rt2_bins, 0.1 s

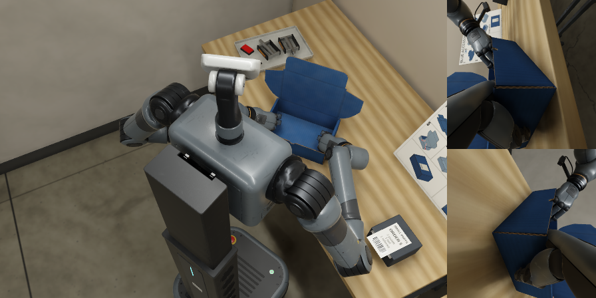R 510 -91 834, 69 11 -71, -21 98 -5, 5, tips 16 45 123, 25 67 124, 6 67 124, -14 66 121. L 453 154 831, 65 20 -74, -30 96 -1, 5, tips 15 -34 122, 24 -55 124, 6 -56 124, -13 -57 121. Base. Camera -396 -409 2219, 39 38 -84, 64 -76 -5

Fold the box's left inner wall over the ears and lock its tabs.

0 129 127 129 127 129 121 255 128 128 128 128 128 128 128 128 128 128 128 128 133 127 130 128 128 124 254 128 128 128 128 128 128 128 128 128 128 128 128 128 128 128
